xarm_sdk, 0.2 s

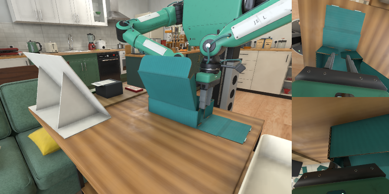R 489 5 37, 62 1 -78, -9 99 -7, 16. L 452 221 74, 2 0 -100, 99 15 2, 37. Base. Camera 957 504 303, -58 -74 -35, -78 62 -2
right.set_servo_cartesian([489.0, 4.9, 37.5, -175.2, 38.1, -171.8])
right.set_gripper_position(120)
left.set_servo_cartesian([451.9, 221.4, 73.9, 178.6, 0.3, 98.6])
left.set_gripper_position(283)
base.move(0.0, 0.0, 0.0)

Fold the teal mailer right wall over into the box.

right.set_servo_cartesian([492.2, -1.6, 18.7, -173.0, 38.5, -172.0])
right.set_gripper_position(103)
left.set_servo_cartesian([449.6, 223.4, 64.0, 179.9, 0.0, 98.9])
left.set_gripper_position(291)
base.move(0.1, -0.1, 0.0)
